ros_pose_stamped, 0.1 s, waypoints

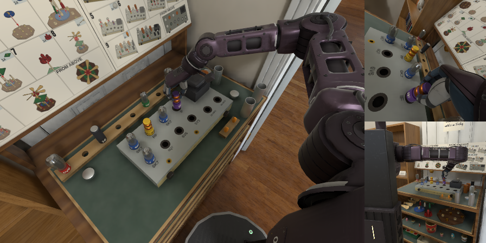R 408 -428 123, 0 1 -100, 89 45 0, 17, tips 13 24 104, 20 54 105, 5 53 106, -8 36 47, -18 35 43. Base. Camera 255 -15 614, 17 -54 -83, -96 -29 -1
pose: {position: {x: 0.4079, y: -0.4280, z: 0.1232}, orientation: {x: -0.523, y: -0.852, z: -0.004, w: 0.002}}
gripper: {position: 0.0170}
thumb: {thumb_x: 0.0127, thumb_y: 0.0238, thumb_z: 0.1044}
index: {index_x: 0.0199, index_y: 0.0536, index_z: 0.1054}
middle: {middle_x: 0.0053, middle_y: 0.0531, middle_z: 0.1058}
ring: {ring_x: -0.0083, ring_y: 0.0359, ring_z: 0.0474}
little: {little_x: -0.0184, little_y: 0.0348, little_z: 0.0432}
base: {forward: 0.0000, left: 0.0000, turn_left: 0.000}

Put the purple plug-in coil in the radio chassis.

pose: {position: {x: 0.4100, y: -0.4296, z: 0.1211}, orientation: {x: -0.523, y: -0.852, z: -0.009, w: -0.023}}
gripper: {position: 0.0028}
thumb: {thumb_x: 0.0137, thumb_y: 0.0345, thumb_z: 0.1013}
index: {index_x: 0.0189, index_y: 0.0476, index_z: 0.1031}
middle: {middle_x: 0.0051, middle_y: 0.0466, middle_z: 0.1028}
ring: {ring_x: -0.0084, ring_y: 0.0356, ring_z: 0.0479}
little: {little_x: -0.0180, little_y: 0.0350, little_z: 0.0440}
base: {forward: -0.0001, left: 0.0000, turn_left: 0.000}
